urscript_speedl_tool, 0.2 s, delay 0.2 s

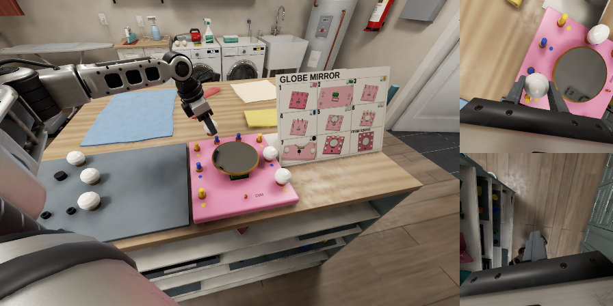R 462 338 -67, 15 98 9, 53 0 -85, 0. L -64 329 485, 31 94 13, 40 0 -92, 44. Base. Head 28 43. Camera 1350, 0 68 73, 100 0 0

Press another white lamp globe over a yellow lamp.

speedl(in_tool([0.000, 0.000, 0.000, 0.00, 0.00, 0.00]), a=5) # right
rq_move(255) # right
speedl(in_tool([0.212, 0.022, 0.080, -0.21, -0.01, 0.51]), a=5) # left
rq_move(177) # left
set_base([0.000, 0.000, 0.00])
set_head([0.00, 0.00])
